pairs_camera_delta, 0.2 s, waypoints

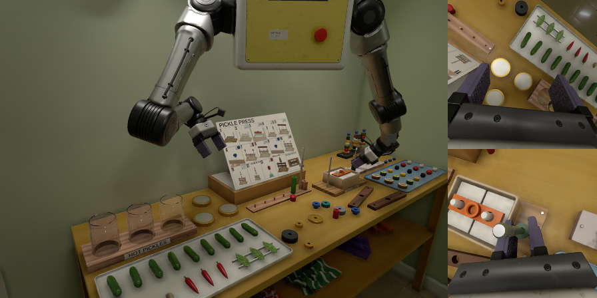R 655 72 1400, -64 58 51, 43 -28 86, 20. L -36 2 1016, 52 85 -6, -50 25 -83, 94. Base. Camera 594, 0 -95 -31

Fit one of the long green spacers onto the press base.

R: position x=+0 y=+0 z=+0 rotation rx=+0.0 ry=+0.6 rz=+0.0 grip=+12 | L: position x=+0 y=+0 z=+0 rotation rx=+0.4 ry=+0.7 rz=-0.2 | base forward=+0 left=+0 turn_left=+0.0
